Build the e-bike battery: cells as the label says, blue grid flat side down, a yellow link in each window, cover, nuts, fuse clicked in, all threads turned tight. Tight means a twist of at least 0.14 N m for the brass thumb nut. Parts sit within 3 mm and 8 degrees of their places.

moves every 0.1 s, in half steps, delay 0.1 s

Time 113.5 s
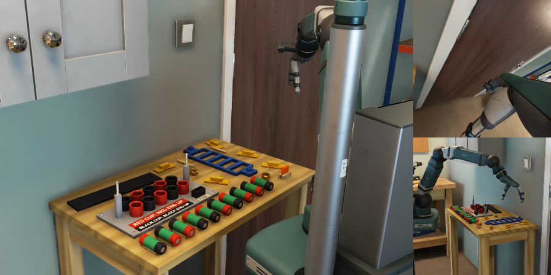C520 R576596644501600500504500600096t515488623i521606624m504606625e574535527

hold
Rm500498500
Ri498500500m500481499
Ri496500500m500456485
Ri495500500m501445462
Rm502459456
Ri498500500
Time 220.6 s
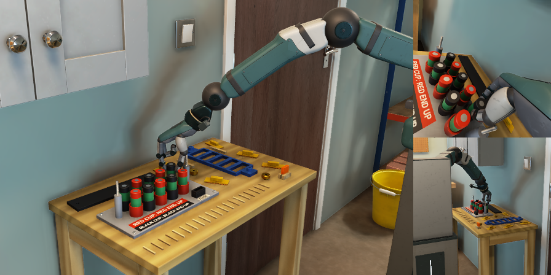C520 R477633560499600493402500518011t516528624i515563625m506545562e582536555

R499506498514480498500
hold
R500502500502498499500
hold
hold
Rt499507498i501493498
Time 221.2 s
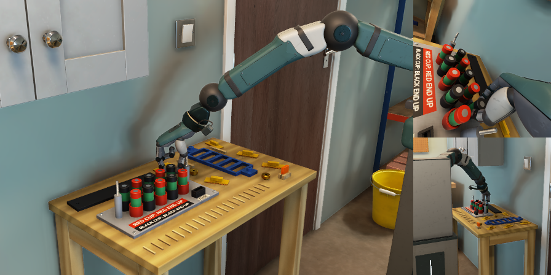C520 R476634560500600500400500510011t516528624i515563625m506545562e581537554

Rt501500500i500499500
Rt500498500i500502500
Rt500496500i500504500
Ri500504500
hold
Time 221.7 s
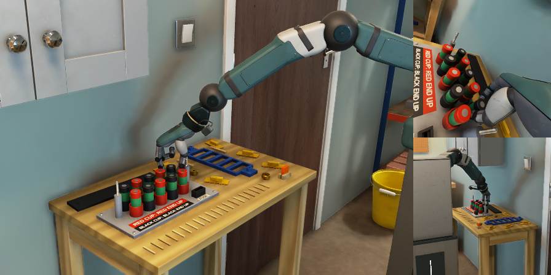C520 R476634560500600500400500510017t516524624i515567626m506545562e581537554

Rt499500500i500503500m500499505
Rm500498507
R500490500m500499508
R500472500m500500506
R500452500502496501500m500500505
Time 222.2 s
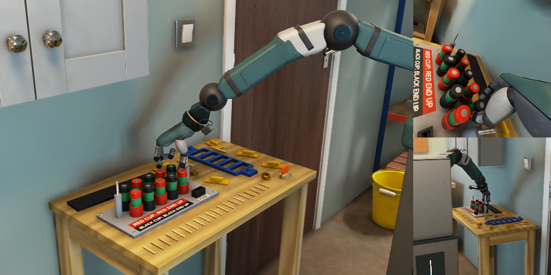C520 R477632560500600500400500510018t515524624i515571626m506543571e582535554

R502440499505492503500i500499500m500500502
R503438503512486505500t500488500i500511500m500500502
R504444515521476509500t500476500i500523500
R506458534532466512500t501471500i500532498
R510478549541460513500t500477499
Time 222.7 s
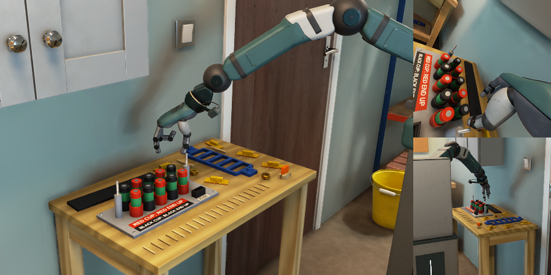C520 R477618564493599514401494492049t515503625i515593626m506543574e587525554

R513494561548458515500t500486498
R514502565552460516500
R514510563554462514500
R513522559553466512500t500498500
R509538547545472510500
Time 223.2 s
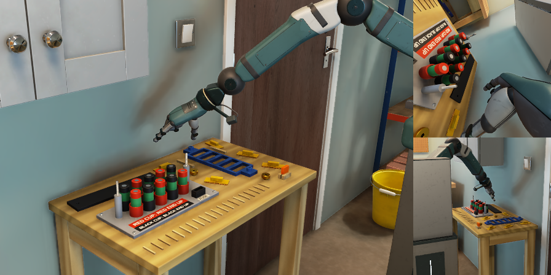C520 R480619580470581550411494455070t515489623i515604624m506543574e589522559

R506554527531480508500
R503556512520488503500
R501542504511494501500
R502522501
R502510499
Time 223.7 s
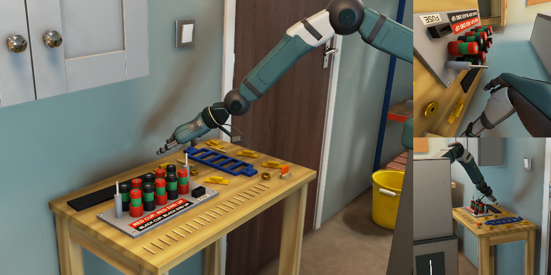C520 R480629585462571559416500446070t515489623i515604624m506543574e586528560

R500502500500500500500
hold
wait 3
R499498498
hold
R500498500
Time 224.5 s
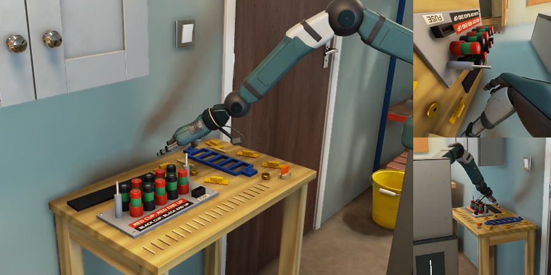C520 R480629584462571559416500446070t515489623i515604624m506543574e586528560

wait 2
B496500500
B485500500
B470500500
B455500499
B445500499
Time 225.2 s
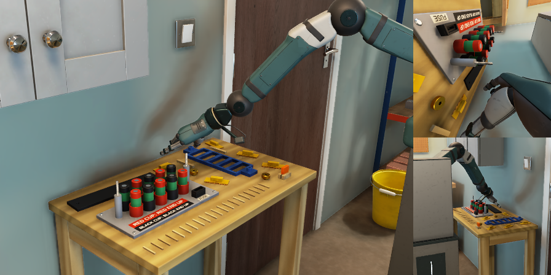C520 R485630590462571559416500446070t515489623i515604624m506543574e593528568

B440500499
B442500500
B448500500
B460500500
B474500499
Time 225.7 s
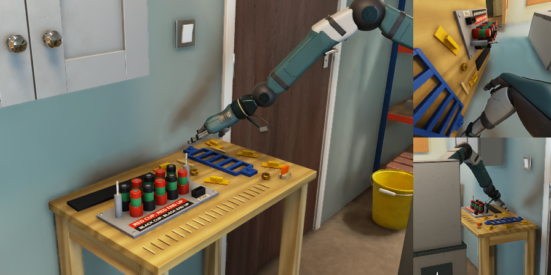C520 R505629612462571559416500446070t515489623i515604624m506543574e612528588

hold
hold
hold
hold
hold
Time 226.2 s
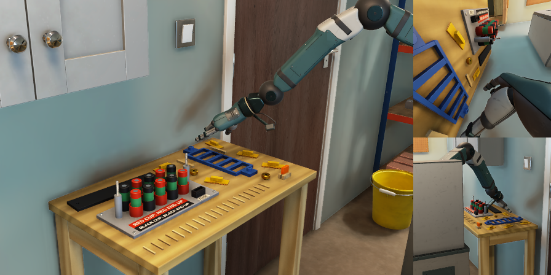C520 R508629615462571559416500446070t515489623i515604624m506543574e613528590

hold
hold
hold
R509514489500498500500
R517532479
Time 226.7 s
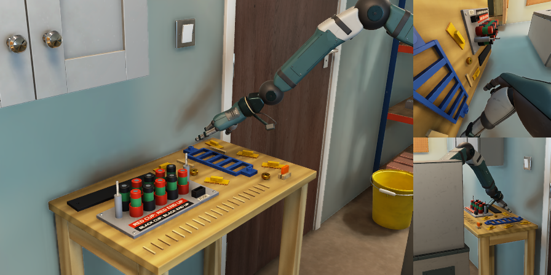C520 R508629615462571559416500446070t515489623i515604624m506543574e613528590

R525548470500496500500
R525552470500496500500
R519546478
R507532490500498500500
R501518498
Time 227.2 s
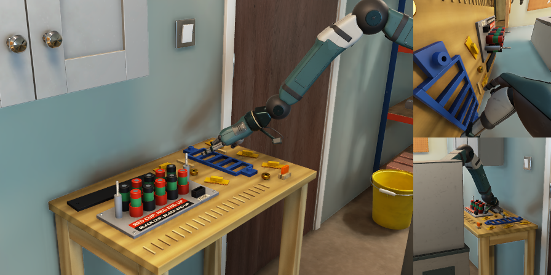C520 R513641609460571558418500443070t515489623i515604624m506543574e611533588

hold
hold
hold
R500498500
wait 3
R501516502
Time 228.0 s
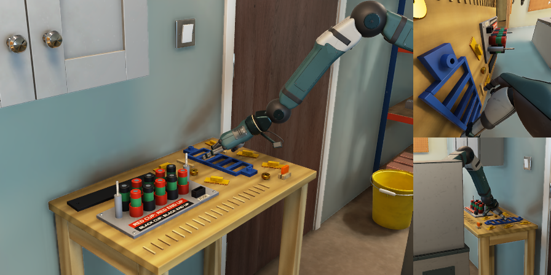C520 R513642608460571558418500443070t515489623i515604624m506543574e611533588

R501530502
R501532502
R502522499
R502512499500500500500
hold
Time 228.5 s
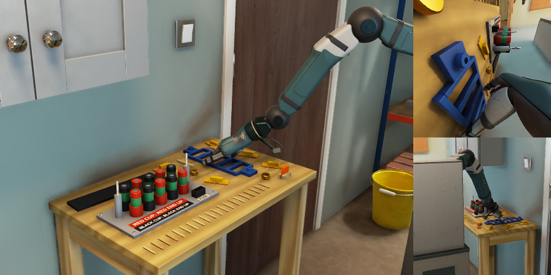C520 R513648609460571558418500443070t515489623i515604624m506543574e609538589

hold
Rt500505501i500491501
Ri500490501
Rt500505501i500491501
Ri500497501
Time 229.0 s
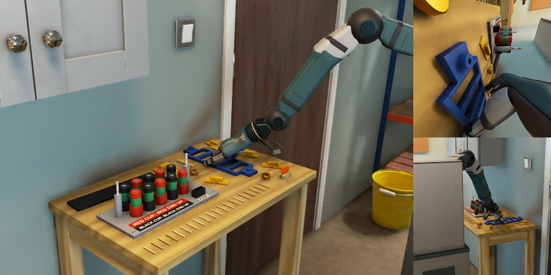C520 R513648609460571558418500443063t515492624i515597625m506543574e609538589

Rt500509502i500492502m500500499
Rt500515503i500485502m500500497
R500498500t501518503i501481501
R500492500m500500497
R501484502t501517502m500500497
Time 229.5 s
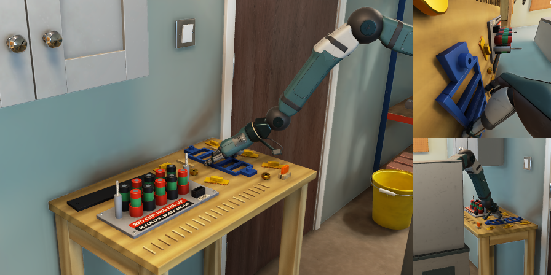C520 R513648609460571558418500443060t516494625i515595626m506543571e609537589

R500468500t499517502i500483501m500500497
R502456499m500500497
R502442499
R508438500i501483501m500500497
R524440497
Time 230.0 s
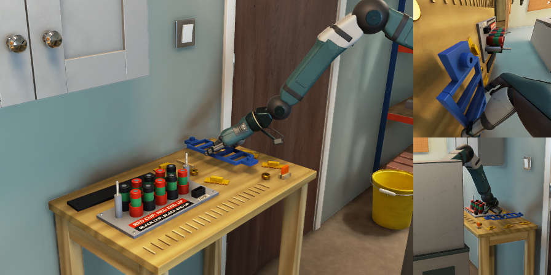C520 R514636609460571558418500443060t516494625i515595625m506543567e613528588

R544446494m500500497
R564456490498502499500
R576466489
R584472488m500501499
R586474488499502496500
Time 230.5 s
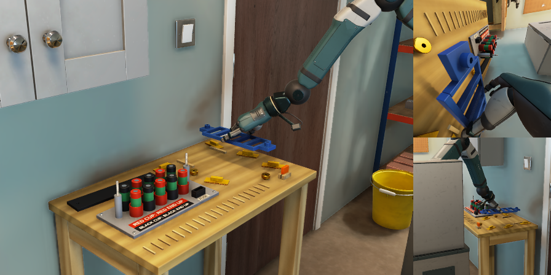C520 R530625606461572557417499444060t516494625i515595625m506544564e623513587

R586474488497502497500
R584474488
R584474488498502499500
R584474488
R584476488499502496500
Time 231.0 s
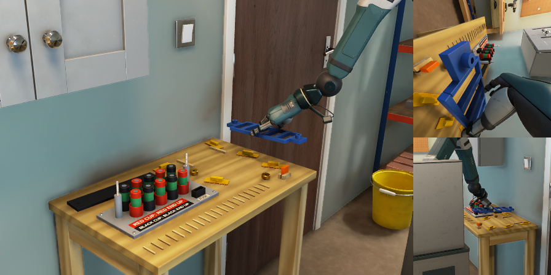C520 R552619602462573556417499445060t516494625i515595625m506544563e636500584

R578478490
R560482493499502498500
R540488495
R518494499
R506498500499500498500
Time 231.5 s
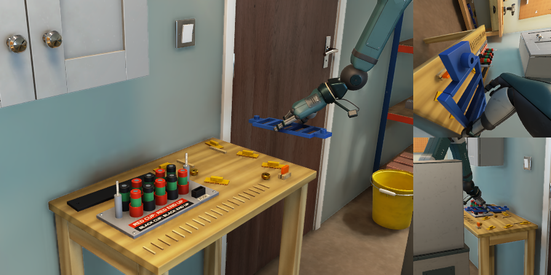C520 R565615600463574556416500445060t516494625i515595625m506544563e645493583

hold
hold
hold
B502500500
B507500500
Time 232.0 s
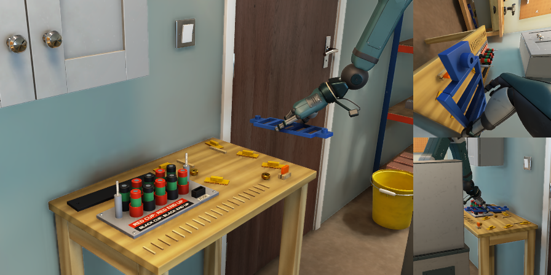C520 R565615600464575556416500445060t516494625i515595625m506544563e645493583

B514500500
B522500500
B530500500
B538500501
B545500501
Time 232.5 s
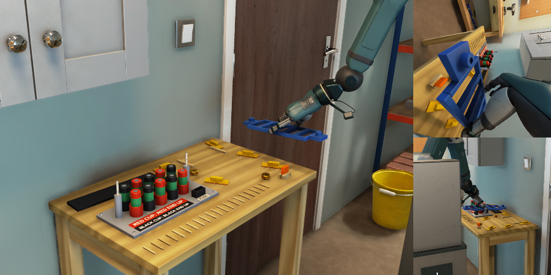C520 R557615591464575556416500445060t516494625i515595625m506544563e636493574

B551500501
B556500500
B561500500
B566500501
B569500501
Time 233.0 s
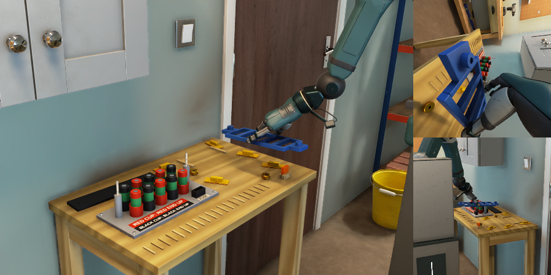C520 R537615569464575556417500445060t516494625i515595625m506544563e616493552

B572500501
B574500501
B576500501
B576500501
B575500500
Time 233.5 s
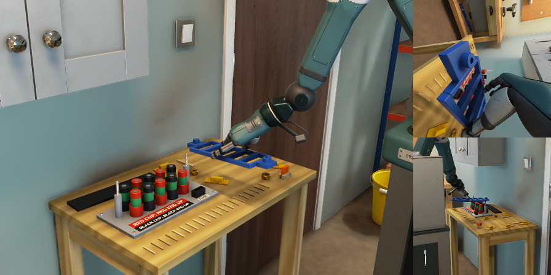C520 R511615540463575556417500445060t516494625i515595625m506544563e590493524

B574500500
B572500501
B569500501
B564500501
B560500500
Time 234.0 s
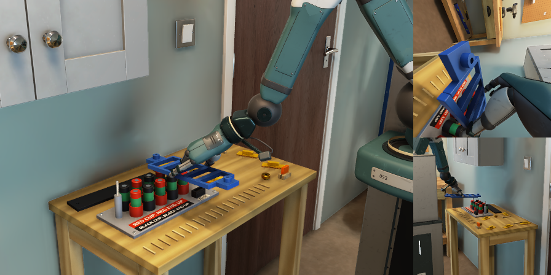C520 R486615513463575556417501445060t516494625i515595625m506544563e566493497

B555500501
B550500501
Rt498517502 B543500501
B536500500
B529500500
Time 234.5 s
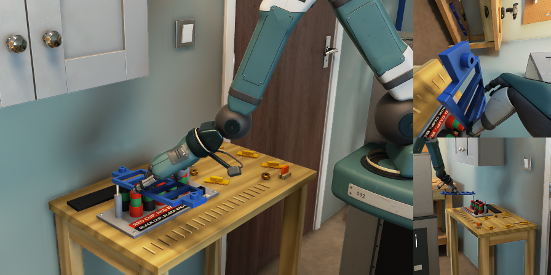C520 R470615494463575556417501444060t515494625i515595625m506544563e549493479

B521500500
B513500500
hold
hold
hold
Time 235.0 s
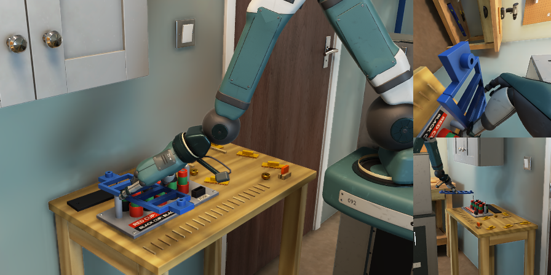C520 R466615490463575555417500444060t514494625i515595625m506544563e545493474

R513494515496508499500 B501500500
R528488532491516496500
R544482552486526496500
R555478568482532495500
R563476576480538495500t501517502
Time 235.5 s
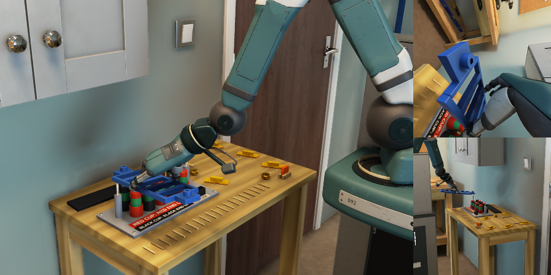C520 R474612499474581553409498459060t514494625i515595625m506544563e552490477

R564476579480540495500
R564480577478542496500
R563482576479542498500
R564488571481542499500
R563492569481542499500
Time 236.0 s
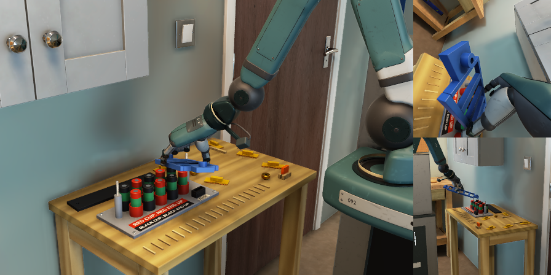C520 R490608516493590543400495494060t515494625i515595625m506544563e565485479

R563496567482542501500
R562498565482542501500
R563502561482542503500
R562506557483544505500
R562508555483544505500
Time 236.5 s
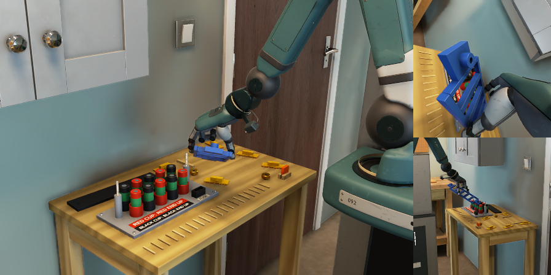C520 R506608531504596527405495532060t515494625i515595625m506544563e571484482

R561510553483544505500
R562512551483542507500
R562514551486542508500
R562514551486544508500
R562514549486542508500
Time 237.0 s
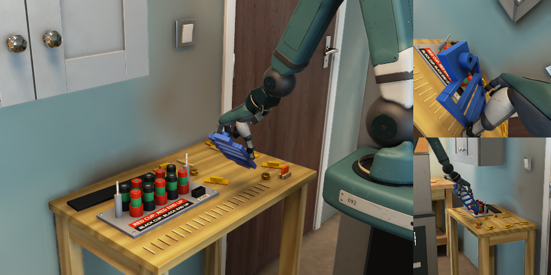C520 R521611542504599510425496566060t515494625i515595625m506544563e573484486

R561514545486542508500
R558514542488538508500
R545510533491530507500
R531506522495520504500
R516502512
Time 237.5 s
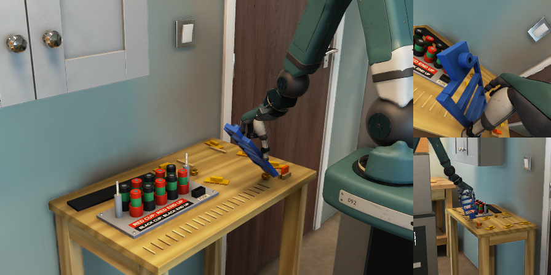C520 R533615550499600500448500585060t515494625i515595625m506544563e574485491

R508500506
hold
hold
hold
hold
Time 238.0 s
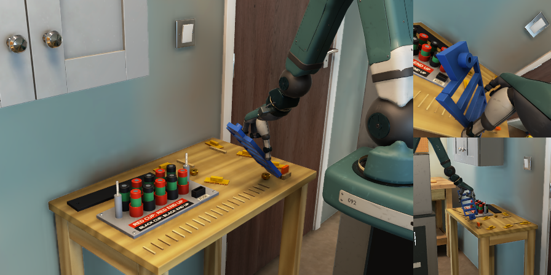C520 R534615551499600500449500586060t515494625i515595625m506544563e575485491

hold
R499512502
R497524503
R495532504500498500500
R492532502
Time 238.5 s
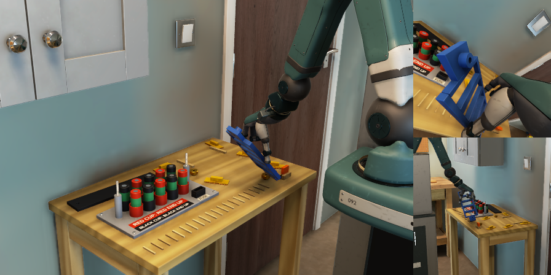C520 R533619552500600500448500586060t515494625i515595625m506544563e572487496

R486534494499498502500
R478538488497500505500
R475542486497500505500
R475544486497500505500
R480544487
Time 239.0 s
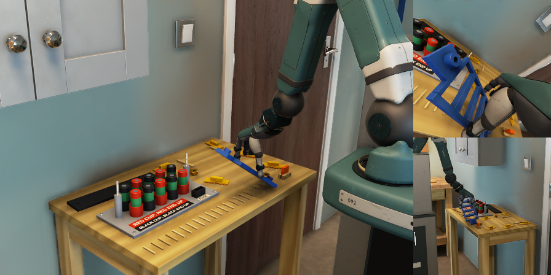C520 R528629549497600498448500585060t515494624i515595625m506544563e564493504

R482546488497500503500
R485548490499500502500
R487548491499500502500
R492542494
R495534495
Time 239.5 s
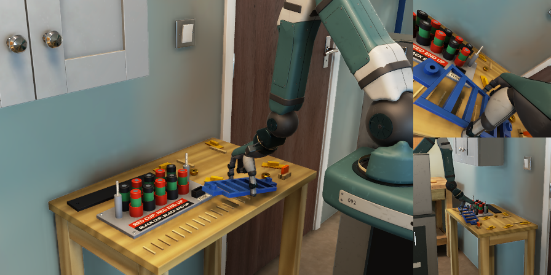C520 R525641547495600496448500585060t515494625i515595625m506544563e555502513

R495528497501500502500
R497524497
R498514499
hold
hold
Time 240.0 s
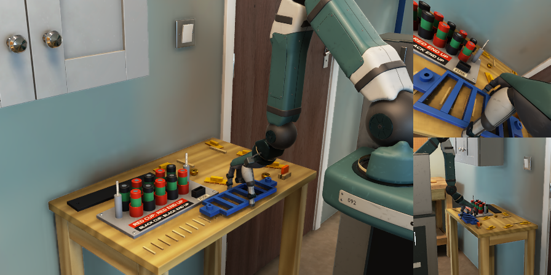C520 R524646547494600497448500585060t515495625i515595625m506544563e552506517

R499500498
R499500498
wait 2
Rt500509502i500492501
R498498501t499500500i500499500
R498484501t500498500i500502500
R500472500t500497499i500504500
R499470498t500495499i500509499m500499503
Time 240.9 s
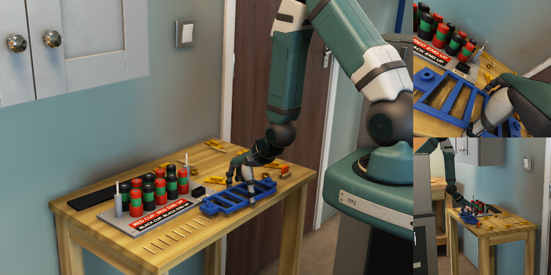C520 R524643547494600497448500585064t515492624i515597625m506544563e554504515

R500476500t500497499m500500506
Ri500504499m500499507
R500496500m500500506
Rm500500505
hold
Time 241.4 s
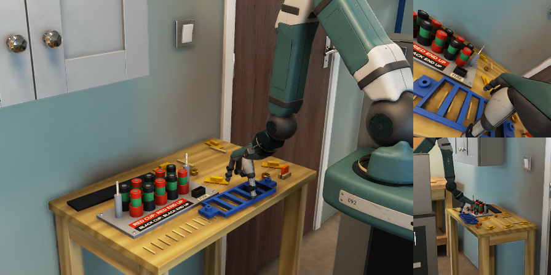C520 R524640547494600497448500585070t515489623i515604624m506543572e556501513

Rm500500502
hold
Ri501500500m500500507
Rt501499500i503501500m499506526
Ri505501500m498530545
Ri505501500m499555543
